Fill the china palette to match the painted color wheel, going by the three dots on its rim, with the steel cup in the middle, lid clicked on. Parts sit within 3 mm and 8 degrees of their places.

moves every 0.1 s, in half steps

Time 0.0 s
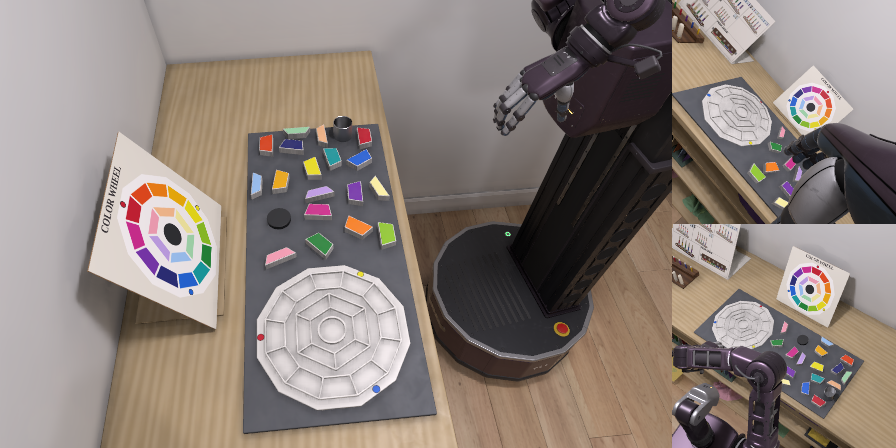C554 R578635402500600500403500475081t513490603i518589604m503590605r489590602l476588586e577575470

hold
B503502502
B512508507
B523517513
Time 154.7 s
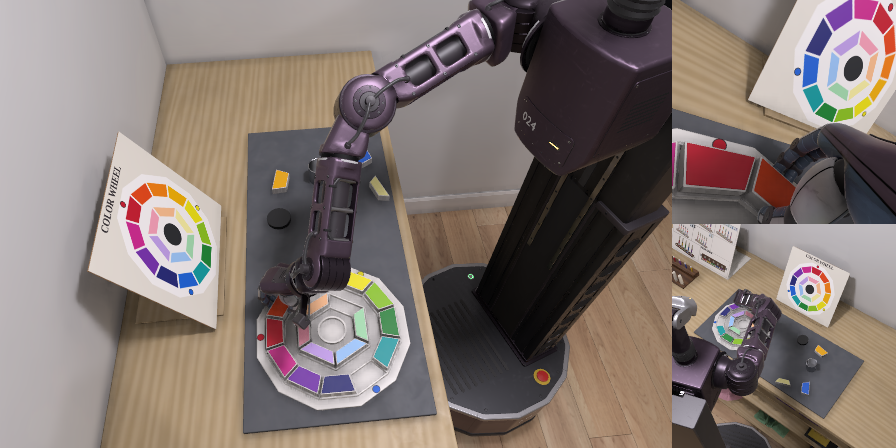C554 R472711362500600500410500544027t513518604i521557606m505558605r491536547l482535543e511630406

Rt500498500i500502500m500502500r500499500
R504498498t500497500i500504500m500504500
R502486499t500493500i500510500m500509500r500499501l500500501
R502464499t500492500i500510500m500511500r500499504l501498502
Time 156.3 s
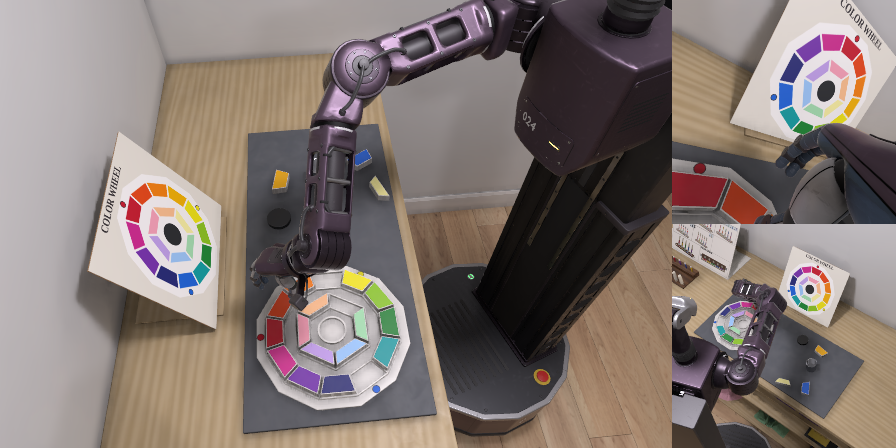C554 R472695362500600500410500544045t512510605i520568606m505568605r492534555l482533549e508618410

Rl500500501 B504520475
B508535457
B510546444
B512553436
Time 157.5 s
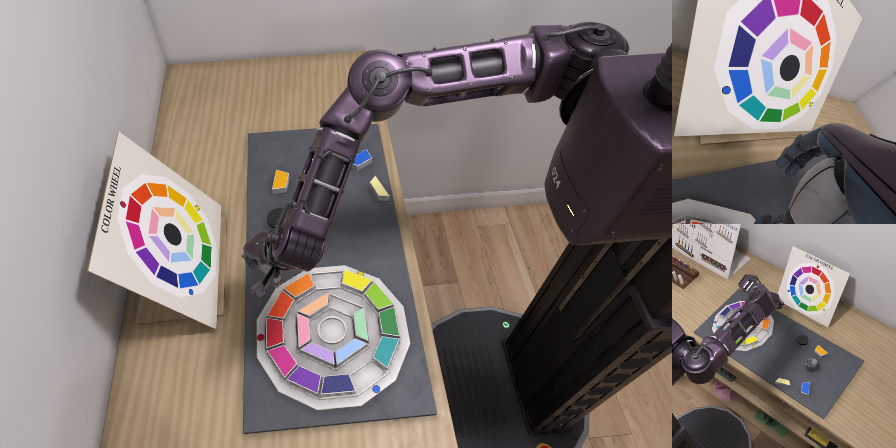C554 R466695371500600500430500571045t512510605i520568606m505568605r492534555l482533550e516618403

hold
hold
R501518526500492500500
R504534563500482500500
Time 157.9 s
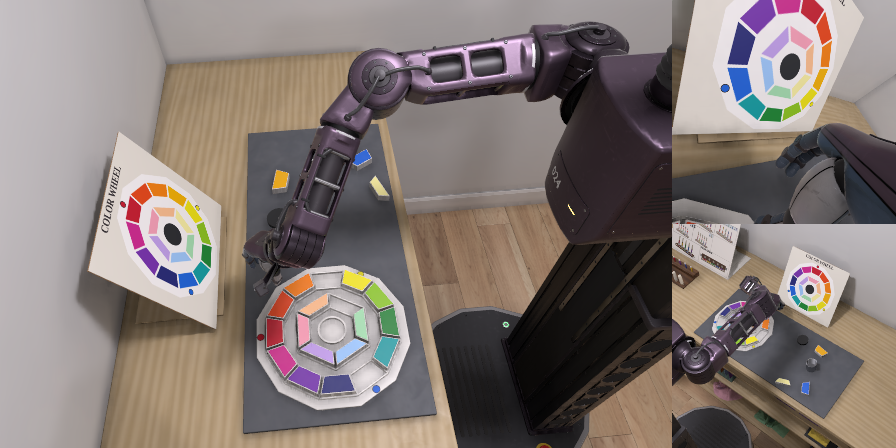C554 R466697373500600500428500569045t512510605i520568606m505568605r492534555l482533550e516618405

R504530605500472500500
R505512626500466500500
R505500635500462500500e525498652
R506498637500460500500e546514664
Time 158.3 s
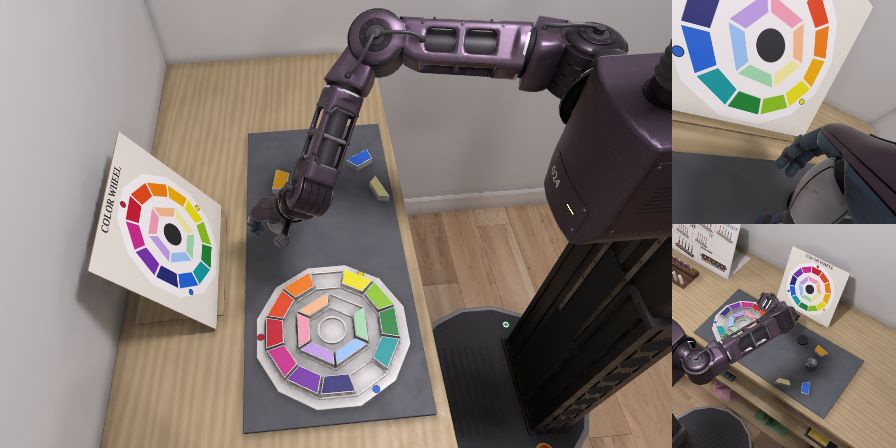C554 R467700397500600500414500551045t512510605i520568606m505568605r492534555l482533550e517617428

R503500636500462500500e558522652
R502498639501462502500e567510634
R505500635500462500500
R503496632500462500500
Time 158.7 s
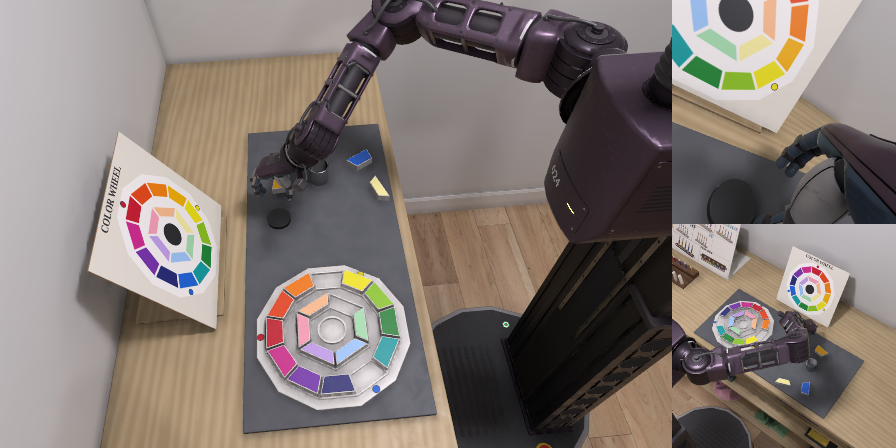C554 R467700424500600500404500527045t512510605i520568606m506568605r492534555l482533550e529619455

R504498615500468500500e564506578
R504498591501474502500e551502555
R504498563500482500500e534500535
R500504538500490500500e513500514
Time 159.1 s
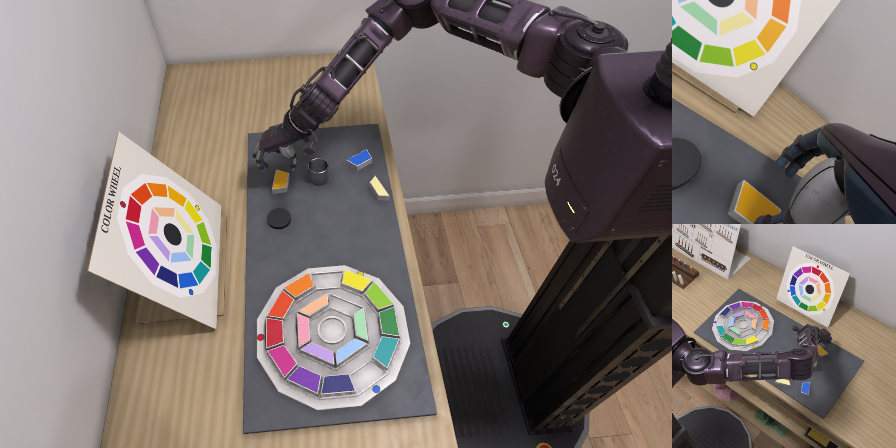C554 R467700441500600500401500511045t512510605i520568606m506568605r492534555l482533550e539619466

R501534515500496500500e502520499
R501560506e489536486
R502554499
hold
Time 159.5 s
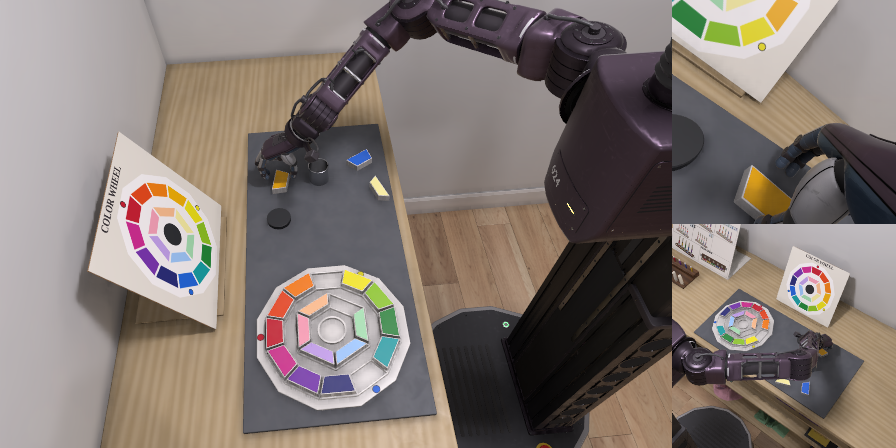C554 R467709442500600500401500510045t512510605i520568606m506568605r492534555l482533550e538624465

hold
hold
hold
hold
R501516502
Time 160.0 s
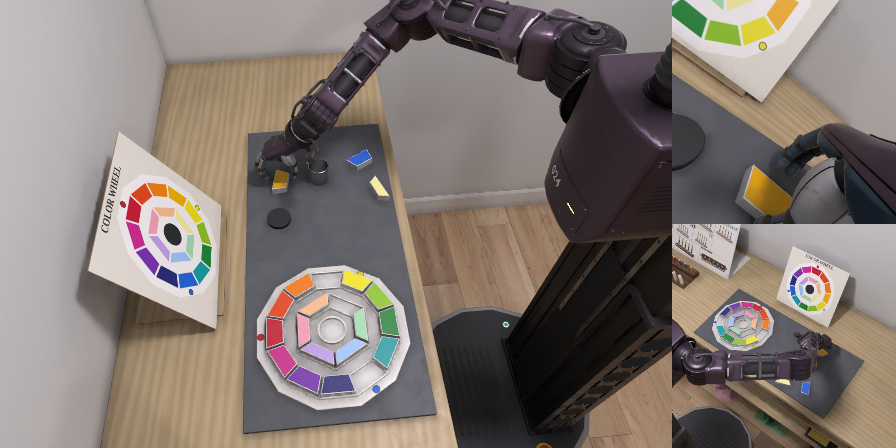C554 R467709442500600500401500510045t512510605i520568606m506568605r492534555l482533550e538624465

R502532504500498500500
R503530501
hold
hold
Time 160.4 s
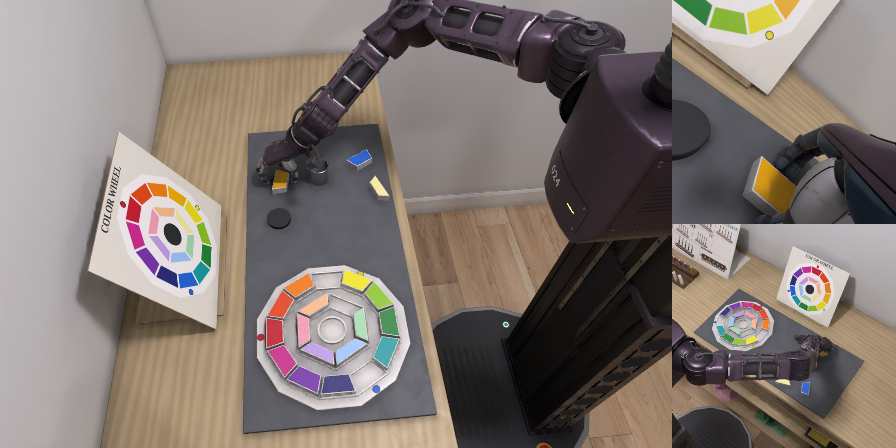C554 R467714443500600500400500509045t512510605i520568606m506568605r492534555l482533550e538627464

R502498499
hold
Rt500512500i500488500m500488500
hold
Rt500512500i500488500m500489500
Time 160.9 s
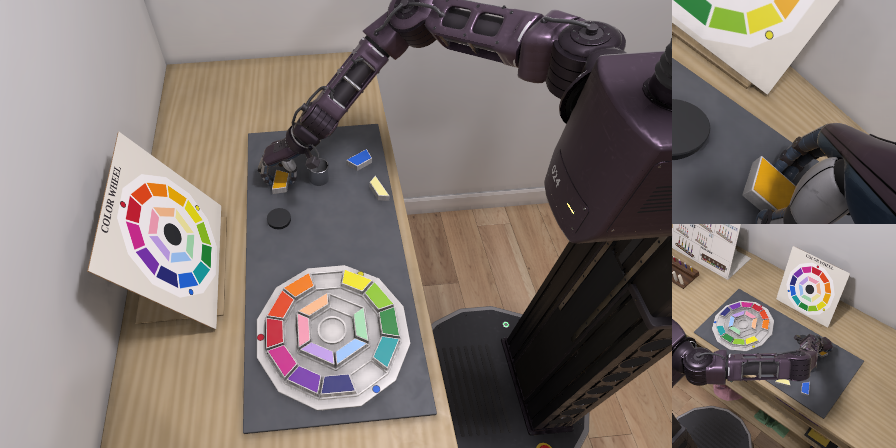C554 R467714443500600500400500509035t512515605i520563606m506562606r492534555l482533550e538627464

Rt500500499i500497499m500499499
Rt501506499i500496499m500498499
Rt501512497i499494498m499495498r500500498l500500498
Rt502516496i499493498m499494498l501500498
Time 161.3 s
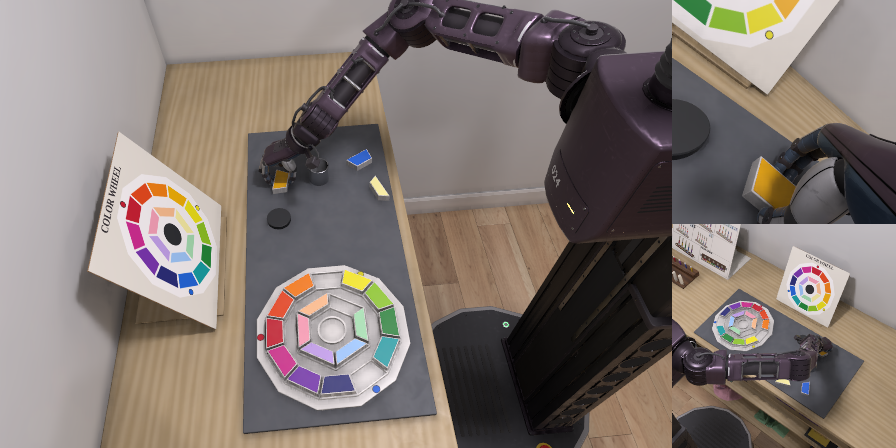C554 R467714443500600500400500509028t512518605i520558606m506558605r492534555l482533550e538627464

Rr500500497
Ri499491498m500493498l501501498
R501496497t501514497r500500498
R501480497r500500498l500500498
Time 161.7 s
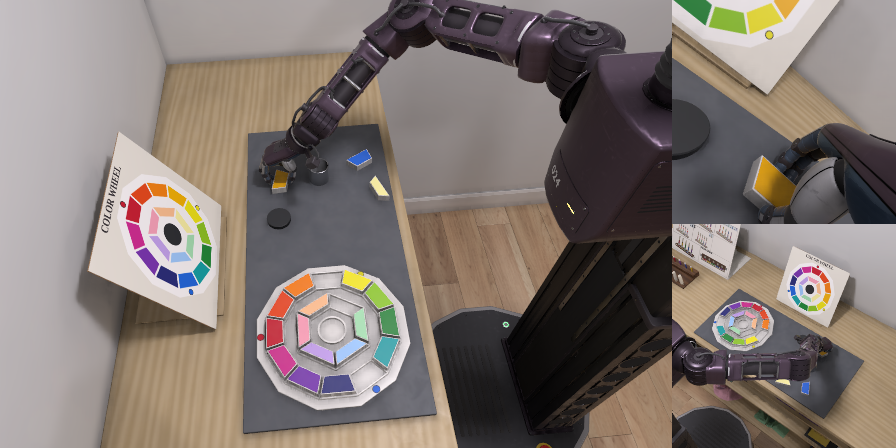C554 R467714443500600500400500509027t513519604i520558606m505558605r492534553l482533547e538627464

R502456499
R502436499r500500498l500500498
R504428498
R508440480500510500500i499492498r500500498l500501498
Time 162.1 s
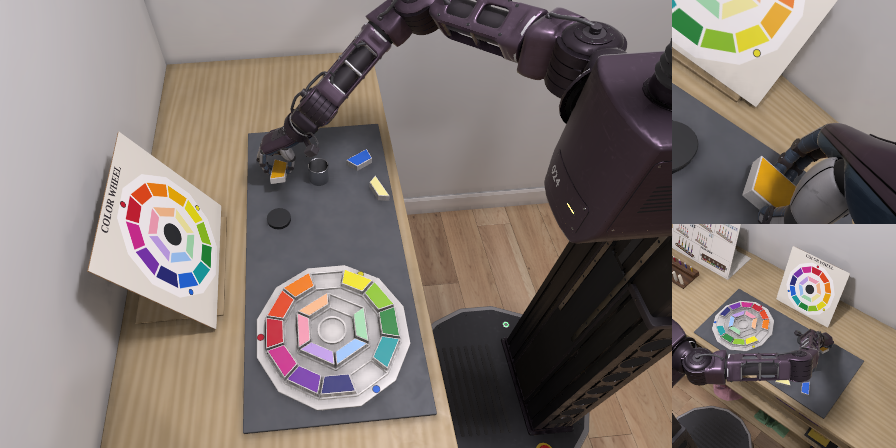C554 R467703443500600500400500509027t513518604i520558606m505558605r492533550l482534545e540621467

R520462453500528500500
R533482416500548500500
R546492387500566500500r500501499l500501499
R552496368500578500500e432516419
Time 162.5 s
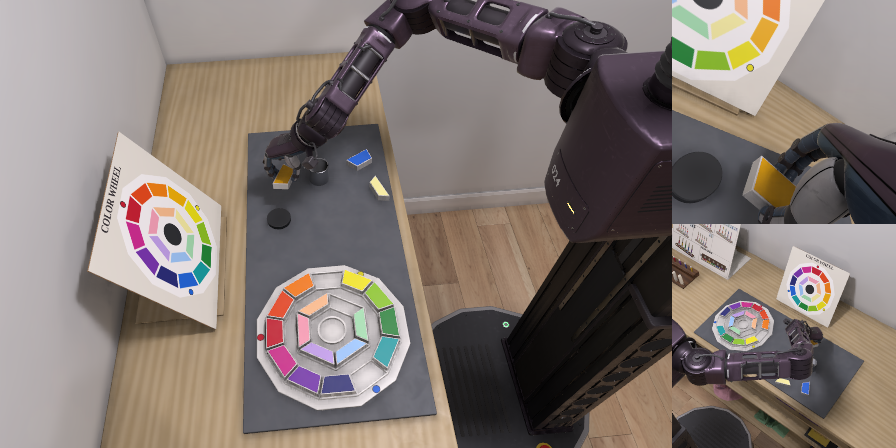C554 R472698430500600500407500537027t513518604i520558606m505558605r492534549l482534544e537622464

R557500360500582500500e411496381
R559502359501582497500e401458337
R558500361502582499500r500501499
R555502365504584500500
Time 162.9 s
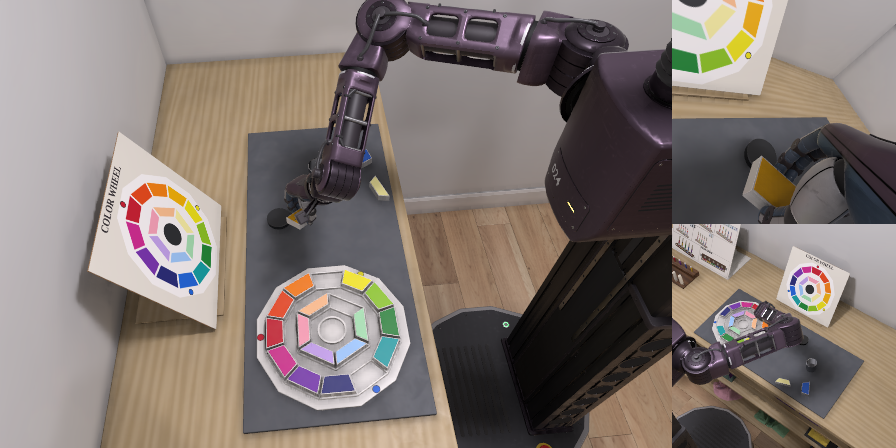C554 R483699403500600499439501579027t513518604i520558606m505558605r492534548l482535543e520616436

R558512366502584499500
R550524378502576499500
R542542402500560500500e505526367
R528540438500538500500e508534410
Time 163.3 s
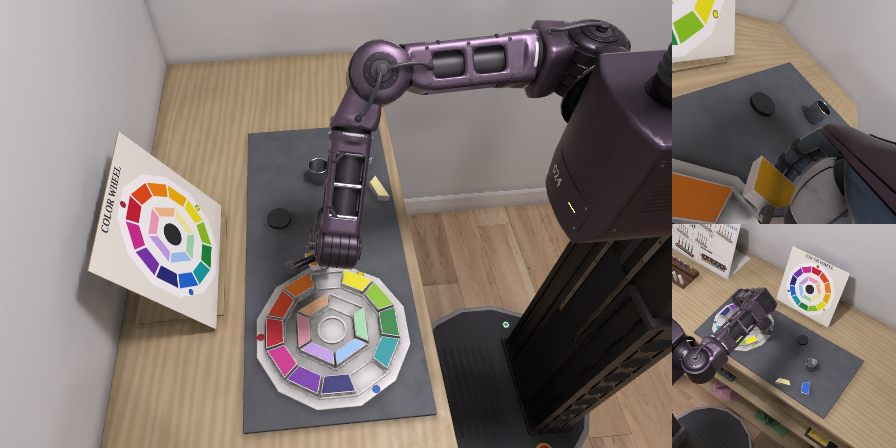C554 R492702382500600501480499598027t513518604i520558606m505558605r492535547l482535543e516615402

R514524469
hold
hold
hold
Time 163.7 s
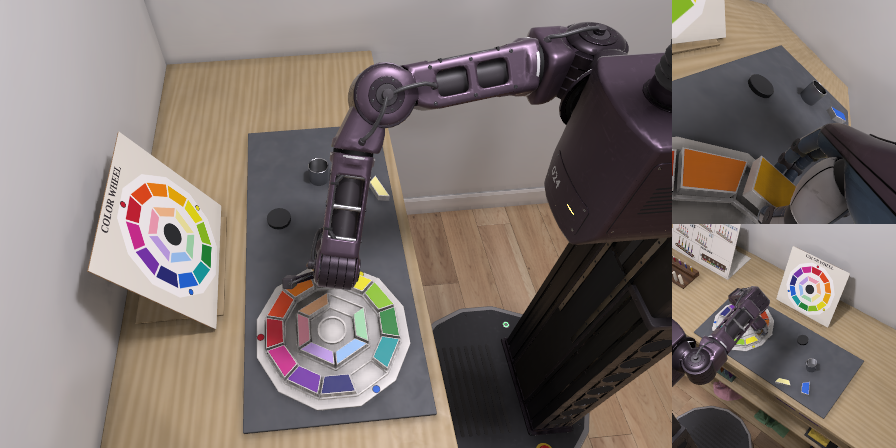C554 R494706377500600500492500600027t513518604i520558606m505558605r492535547l482535543e517618397

hold
hold
R503500501
hold
hold
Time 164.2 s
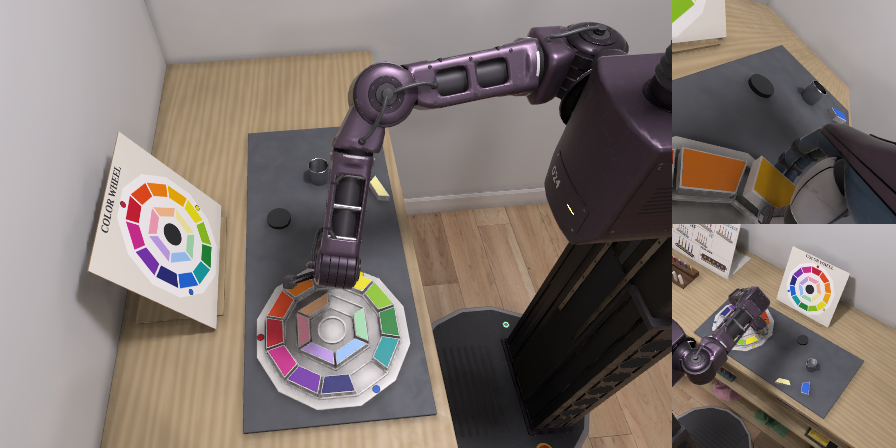C554 R494707377500600500492500600027t513518604i520558606m505558605r492535547l482535543e517618398

R500498500
hold
R502498499t500515497r499501499
hold
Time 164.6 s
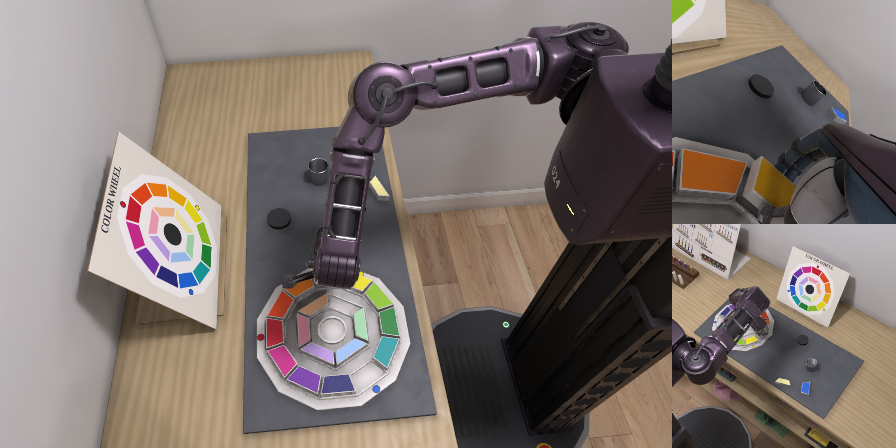C554 R494707377500600500492500600027t512518604i520558606m505558605r491536547l482535543e517618398

R504504500
R504508500
R504512500
R502510499
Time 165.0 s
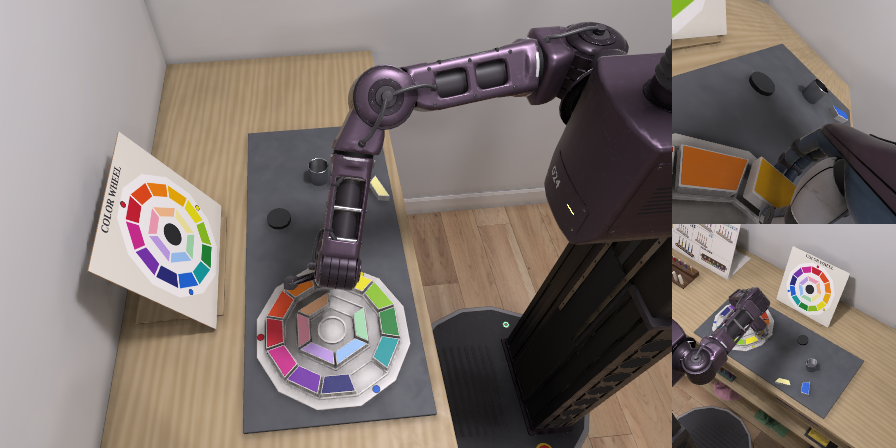C554 R494708377500600500492500600027t512518605i520558606m505558605r491536547l482535543e517619398

R502512499
R502512499
R502512499
R502510499
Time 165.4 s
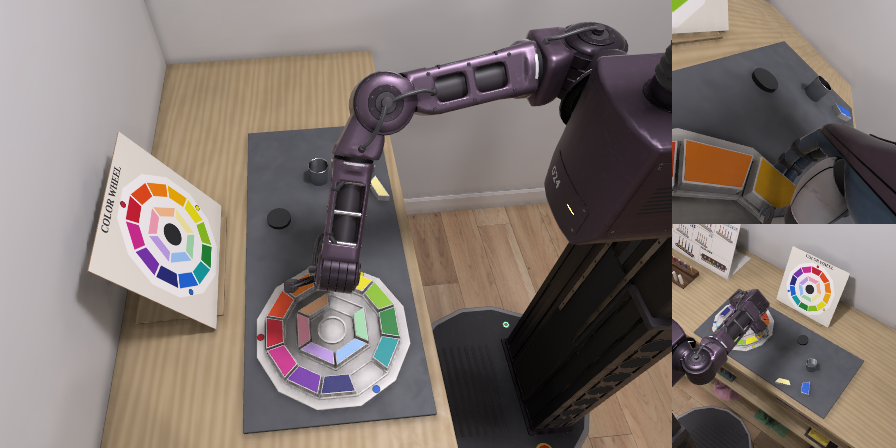C554 R494711377500600500492500600027t512518605i520558606m505558605r491536547l482535543e517621397

R502508499
hold
R502502499
hold
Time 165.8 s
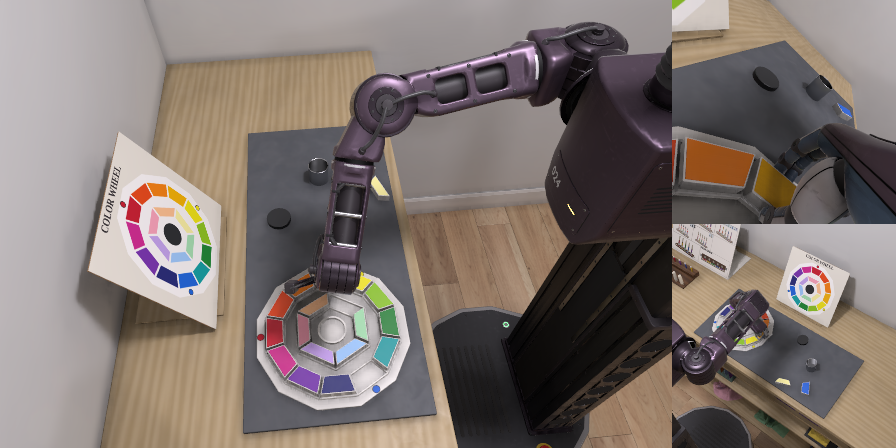C554 R494711377500600500492500600027t511518605i520557606m505558605r491536547l482535543e517622397

hold
Rt501508498i500496499m500496499
R504504498t500501500i500499500m500499500
Rt500498500i500502500m500502500
R502502499t500497500i500504500m500505500
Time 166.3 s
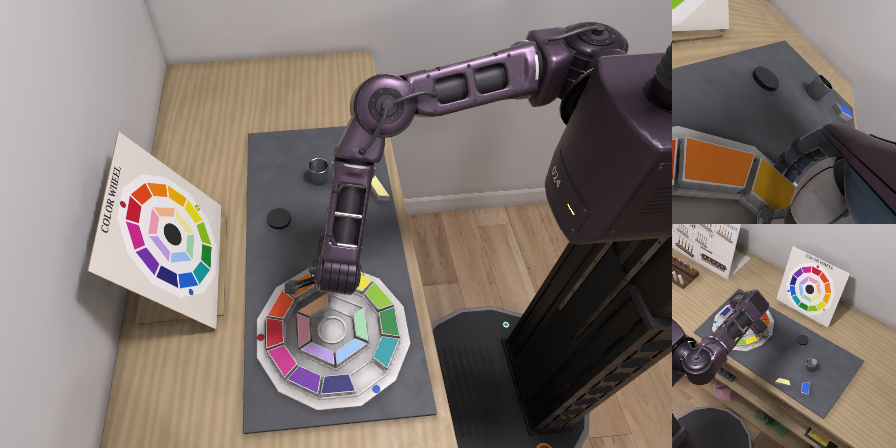C554 R494712377500600500492500600030t512516605i520558606m505558604r491536547l482535543e517622397

R502486499t500494500i500509500m500509501r500500501l500500501
R504468503500496500500i500509500m500509501r500499503l501498502
R512460521500478500500t501498500i500506500l501497503
R524464546500456500500i500501500m500501500r500498505l500499503
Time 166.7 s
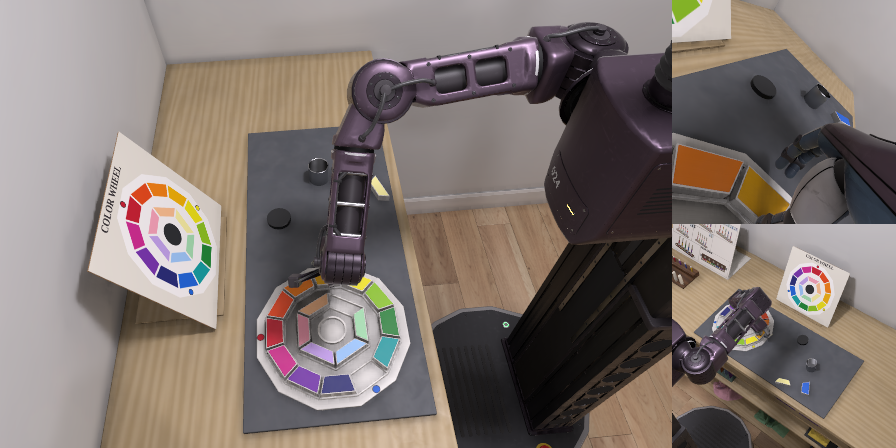C554 R496706380500600500483500598043t512511605i520567606m505567605r491535550l482533545e516617399

R536478574500434500500r500500504l500500503
R546490591502416499500r500500503l500500502e498464603
R549498598502408499500r500500502e506484628
R552500599499406498500r500500502l500500501e519500651
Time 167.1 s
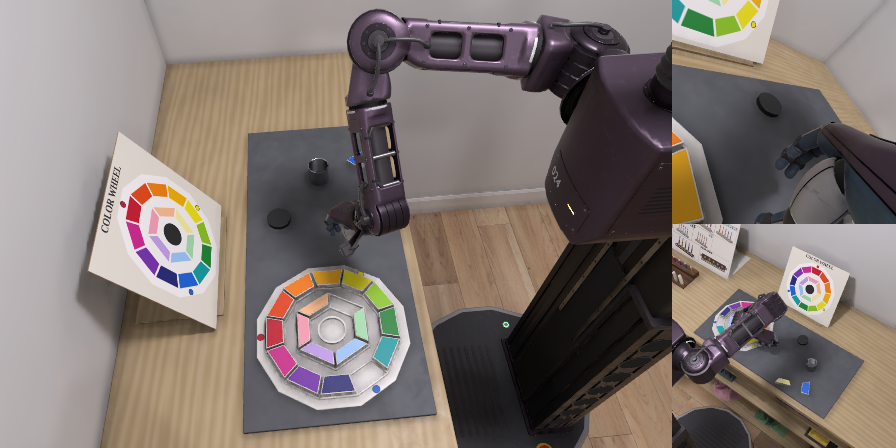C554 R503705397500600501433499575042t512512605i520566606m505566605r491534553l482533548e516609418

R553500597499406498500l501500501e545520685
R554498594497406499500l501500501e585540719
R553500597498404501500r500500501l501500501e633544731
R550498600499404503500l500500501e679532716
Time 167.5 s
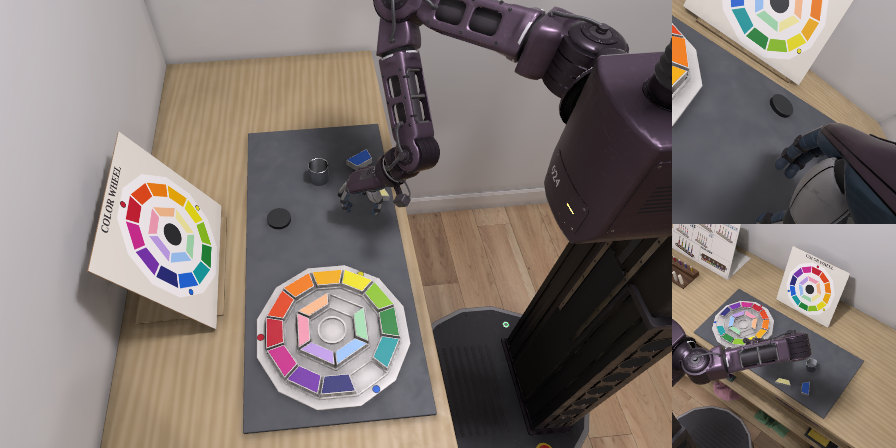C554 R513705416501600500402501521042t512512605i520566606m505566605r491534555l482533549e530614456

R550500600501404502500l500500501e715524683
R549502596501408502500l500500501e723518637
R540516578499424503500e674518580
R527526556499446503500e606516536
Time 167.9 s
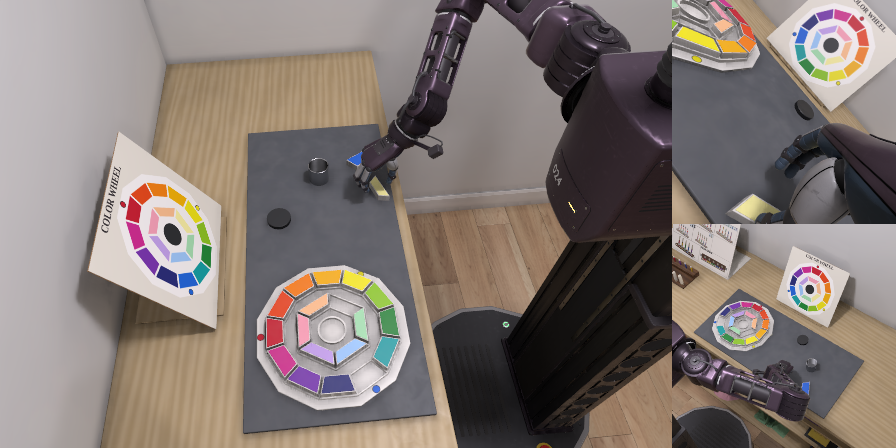C554 R522706433500600500406500466042t512512605i520566606m505566605r491534555l482533550e568618484

R512524530498470501500
R502512513500488500500
hold
hold
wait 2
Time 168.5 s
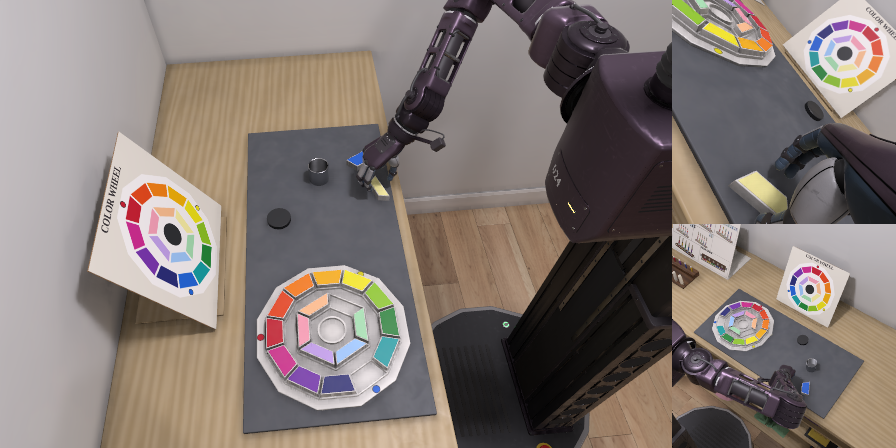C554 R523709436499600500410499457042t512512605i520566606m505566605r491534555l482533550e574620486

hold
R498500496
hold
hold
R499500498
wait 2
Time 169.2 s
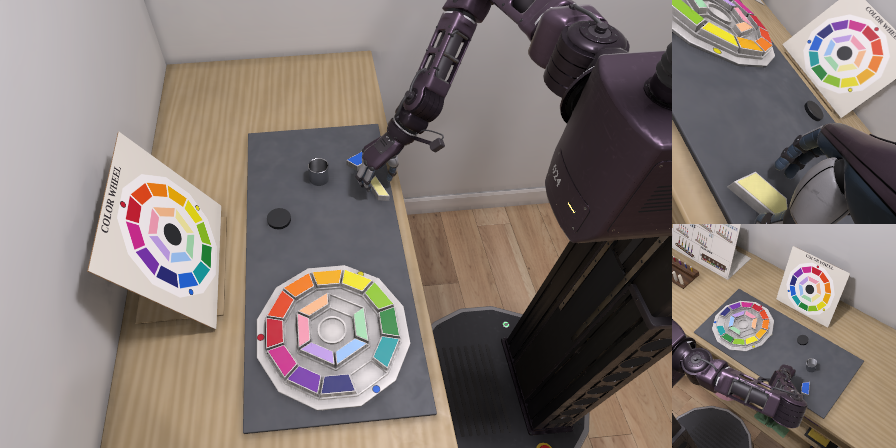C554 R522709436499600500409499458042t512512605i520566606m505566605r491534555l482533550e573620486

R499518498t500503500i500498500m500498500
R499534498t501508499i500496499m500496499r500500499l500500499
R499532498t500503500i500498500m500498500r500499500l501500500
Rt500507499i500496499m500496499r500500499l500500499
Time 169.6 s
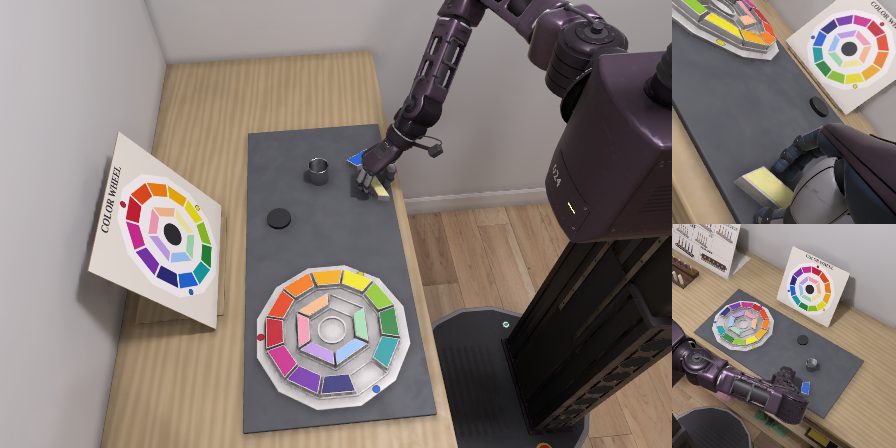C554 R522713436500600500410500457035t513516604i520564605m505564605r491534555l482533550e570621485

Rt500499500i500499500m500499500r500500501l500500501
hold
Ri500501500
hold
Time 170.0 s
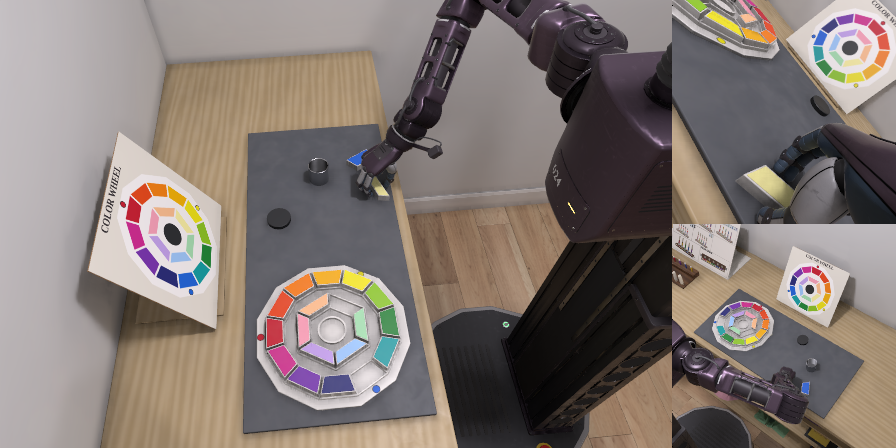C554 R522714436499600500409499458033t513517604i520562605m505562605r491534556l482533550e569621484

Rt500505500i500495500m500495500
Rt500511500i500489500m500489500
Rt500511500m500489500
Rt500501500i499500500m500499500
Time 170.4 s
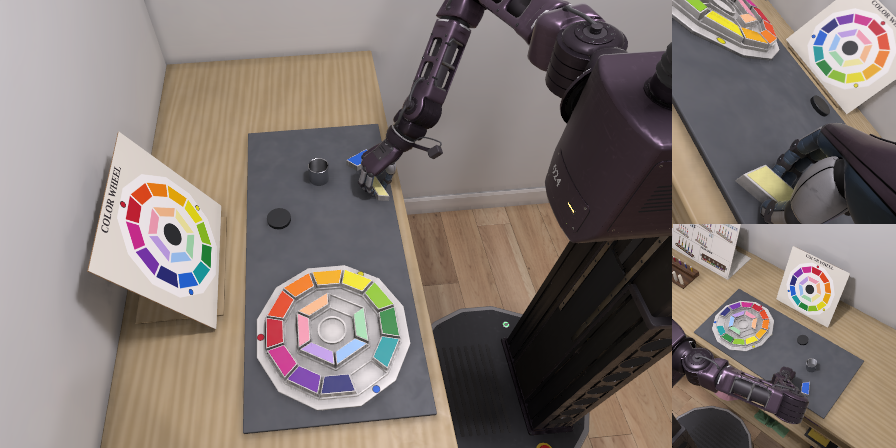C554 R522714436499600500409499458019t513523605i520554605m505554606r491534556l482533550e569621484

Rt500505498i500499499m500499499r500500499l501500499
Rt501511497i499497499m500497498r500500497l501500498
Rt501513497i500495499m500494498
Ri499494499m499493498l501500498
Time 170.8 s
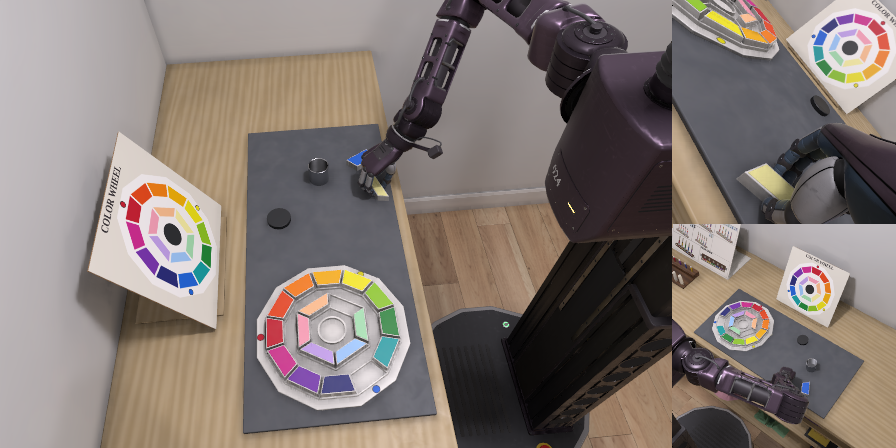C554 R522714436499600500409499458018t513525604i520555605m506555605r491534553l482533548e569621484

R499492498i499493498r500500498l501500498e512502503
R499470498r500500498e531496509
R499446494t501512496r500500498l500500498e544490512
R492444470500494500500r500500498l500500498e520492506
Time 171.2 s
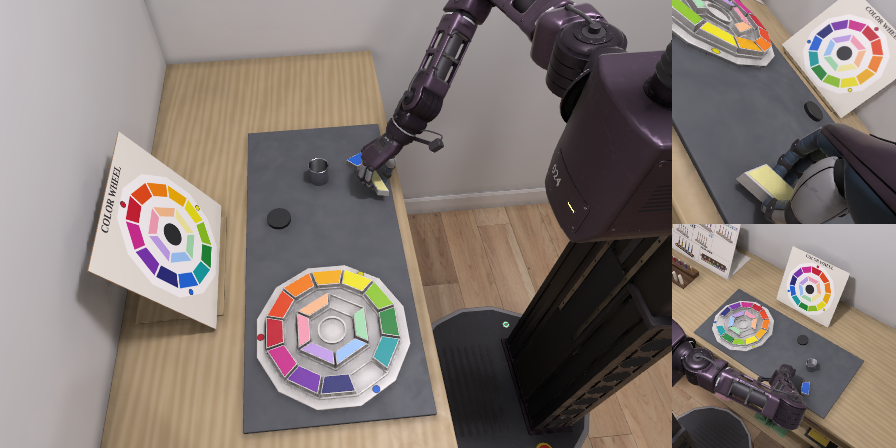C554 R522709436499600500409499458017t513525604i519555605m505554605r492534552l483533547e574621486

R485458441500484500500e484504494
R475478406500474500500r500500498l500500498
R467492385499470498500
R464498375499466498500
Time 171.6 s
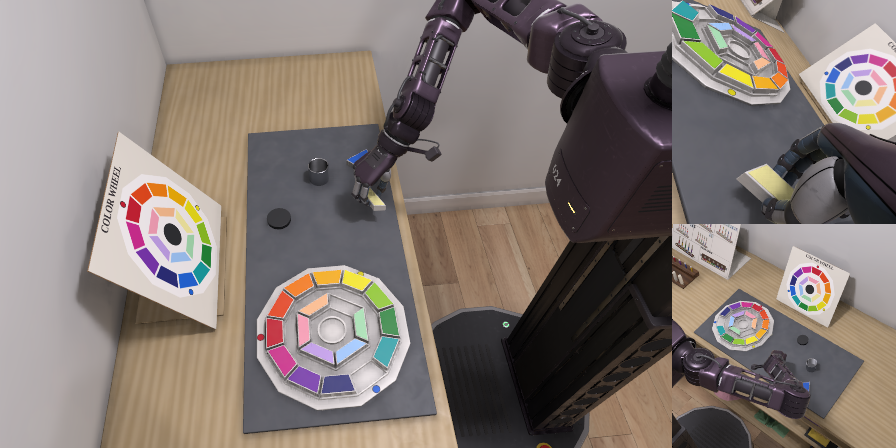C554 R517703417500600500418500443017t513525604i519555605m505554605r492534549l482533544e565622483

R463500373500466500500t500512497r500501498l500501499
R465500372501466502500
R466498374501466502500e394508418
R465498372500466500500e395496406
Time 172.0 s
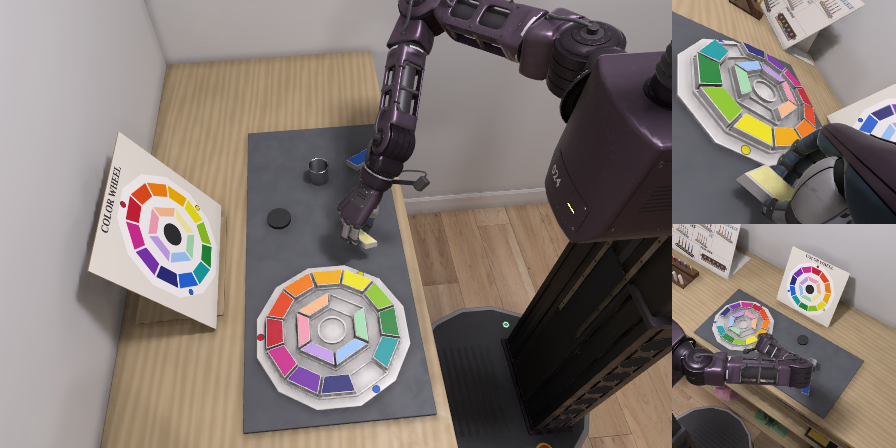C554 R511703396500600500431500427017t513525604i519555605m505554605r492535548l482534543e543625469

R466498374498466501500e405490399
R466498374498466501500e415488392
R468500378498468501500e426484387
R474512399500474500500e443494396
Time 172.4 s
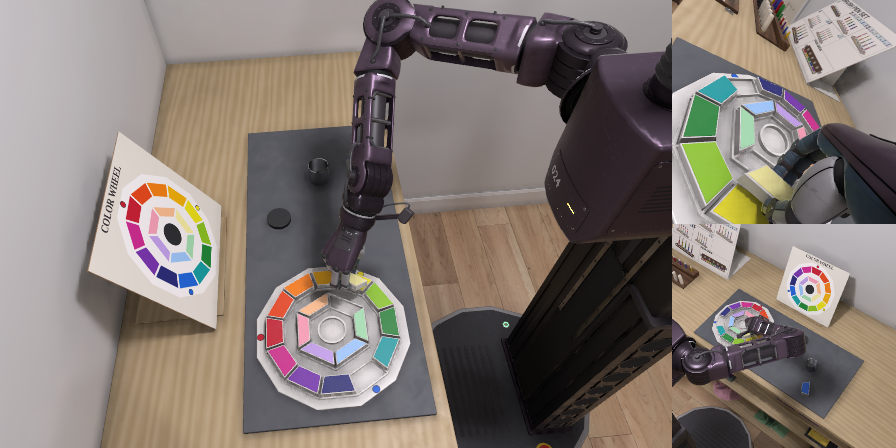C554 R504704369500600500451500413017t513525604i519555605m505554605r492535548l482534543e525623448

R481520427500480500500
R491520462
R498508486
hold
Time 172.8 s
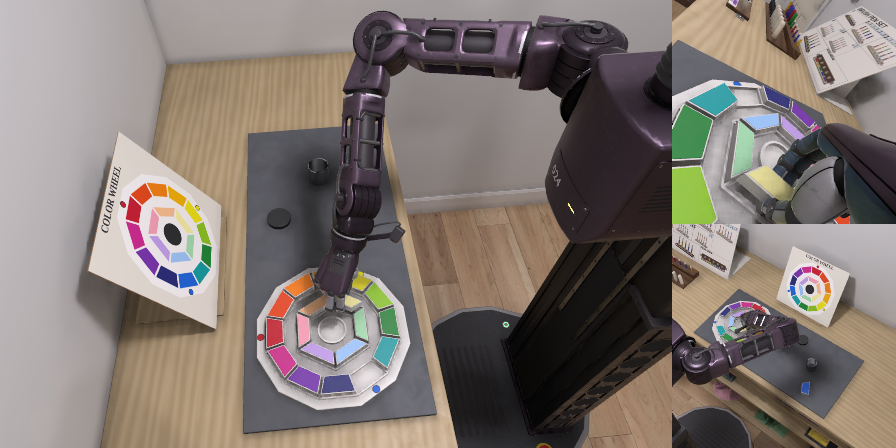C554 R502707362501600500457500410017t513525604i519555605m505554605r492535548l482534543e521623437

hold
hold
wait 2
R504498498
hold
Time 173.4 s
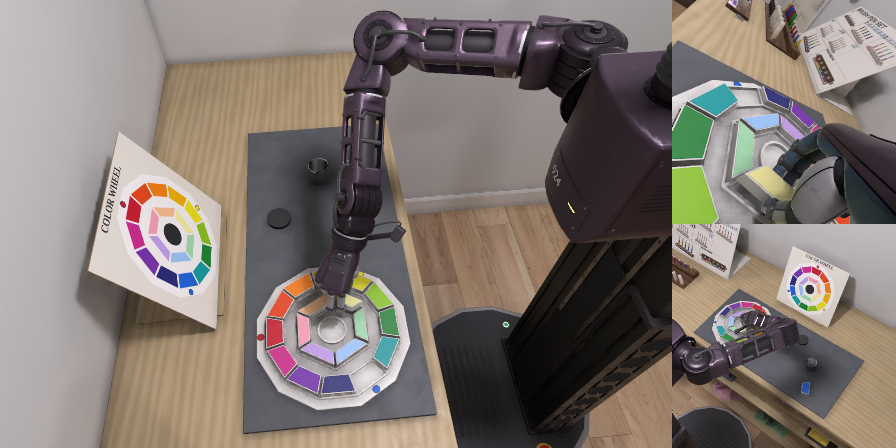C554 R502706363500600500457500410017t513525604i519555605m505554605r492535548l482534543e521623437

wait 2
R502502499501498502500
R502506499501496502500
R502510499500494500500
R502512499
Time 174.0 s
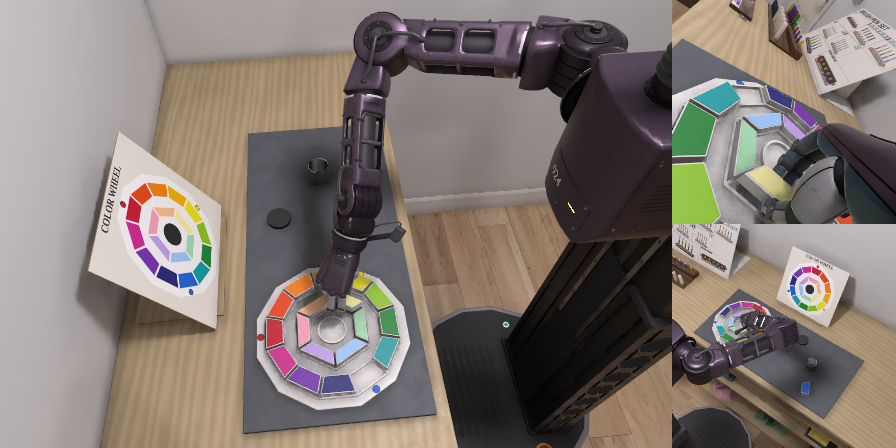C554 R502708363500600500459500409017t513525604i519555605m505554605r492535548l482534543e521624437

R504512498
R504512498
R502512499
R502512499
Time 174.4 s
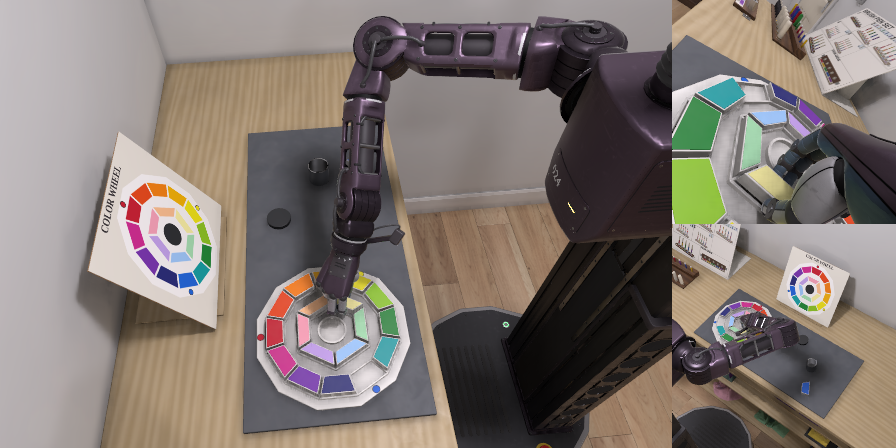C554 R502710363500600500460500409017t513525604i519555605m505554605r492535548l482534543e521626436

R501512497
R501508497
hold
hold
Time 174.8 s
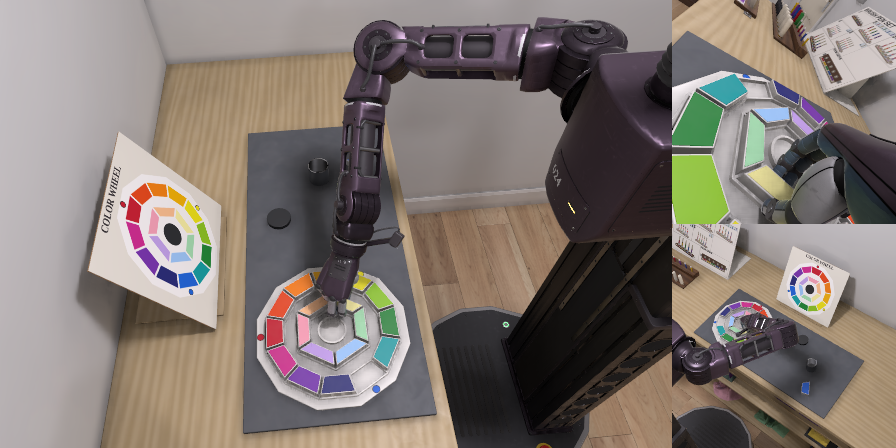C554 R502712363500600499460500408017t513524604i519554605m505554605r492535548l482534543e521627436

R502504499t500507498i500497499m500497499
Rt500501500i500499500m500499500
Rt500498500i500502500m500502500
R502500499t500496500i500504500m500505500
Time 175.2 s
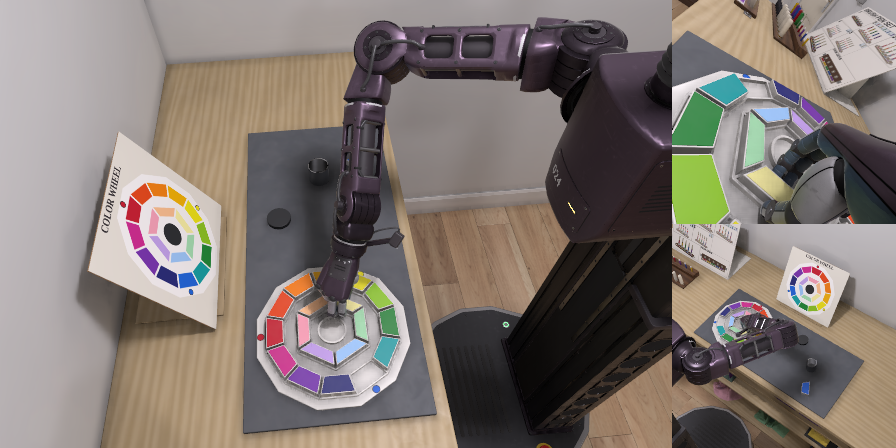C554 R502712363500600499460499408019t513522605i519555605m505554604r492535548l482534543e521627436

R502486499t500491499i500510500m500511500r500500502l500500501
R502464504500504500500t500487499i500511500m500516501r500500503
R506440531500520500500t500490500m500511501r500499503l500499504
R511432564500540500500t500495500i500505500m501505500r500499505
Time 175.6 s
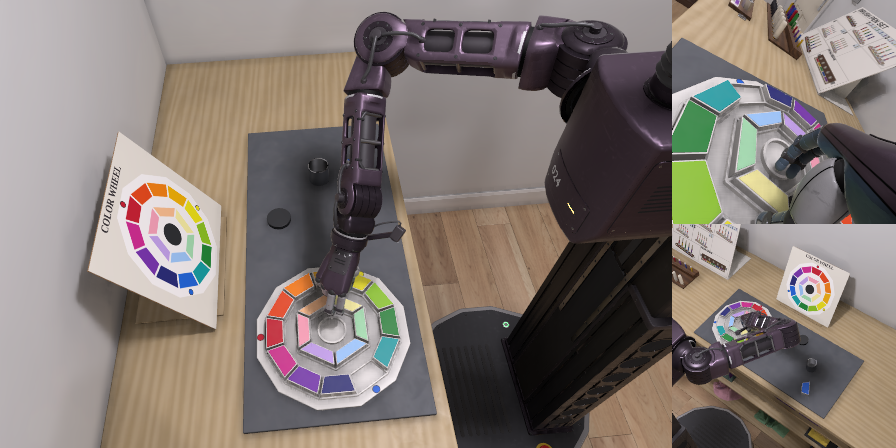C554 R502706364500600499455500411043t512511604i519566605m505568605r492534550l482534545e522624440

R515452601500562500500m501500500e562510610
R518478625500578500500e578528611
R519494635500588500500r500500502l501500501e586528605
R519500637502590499500e584522586
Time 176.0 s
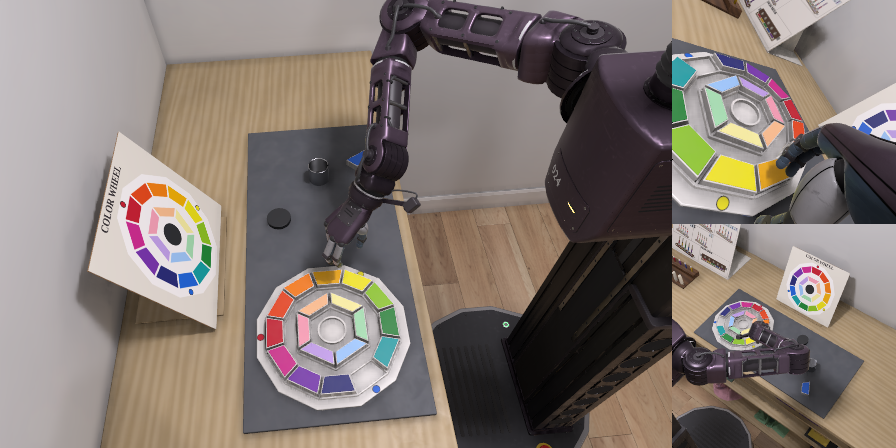C554 R505700387500600499419499441045t512510604i519568605m506568605r492533554l482533548e535627461

R519500637502590499500l500500501e584512577
R518500640503590501500l500500502e580506564
R518500640503590501500e576498557
R518502640502590499500e569492547
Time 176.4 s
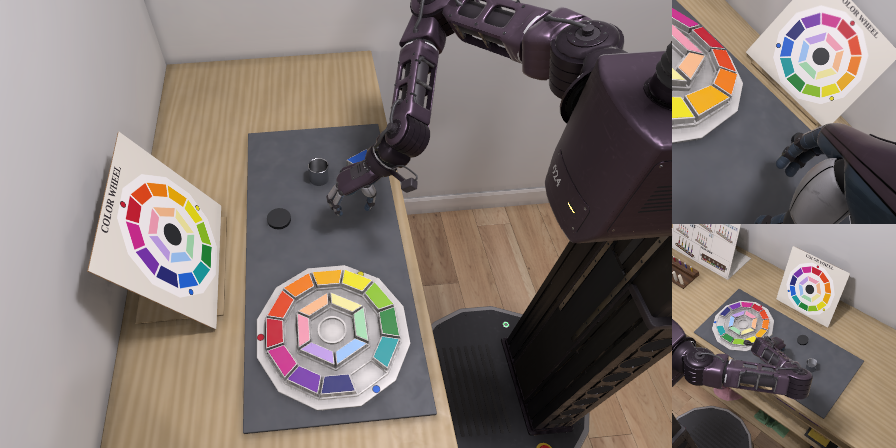C554 R508699410500600499401500489045t512510604i519568605m506568605r492533555l482533549e551628474

R518502640502590499500e563488539
R518502640502590499500e558486532
R518504640503592501500e553488528
R517512636503588501500e541486520
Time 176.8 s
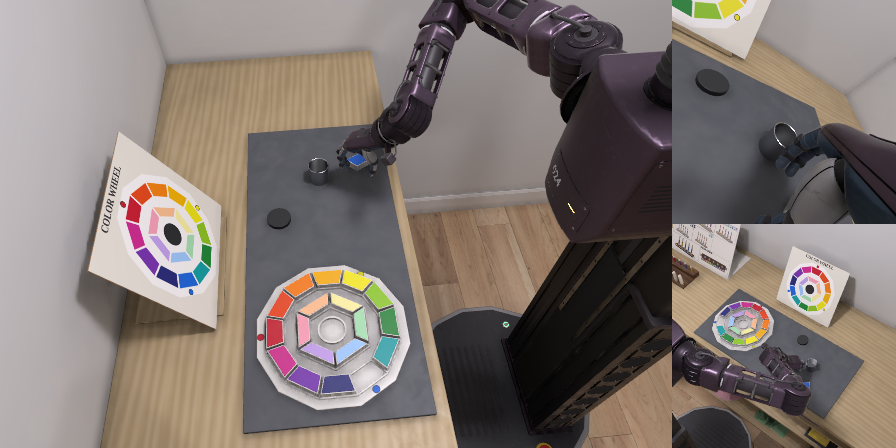C554 R511700441500600499415500553045t512510604i519568605m506568605r492533555l482533550e562626481

R515538610502572499500e519502507
R510558580502552499500e502512499
R506550544502530499500
hold
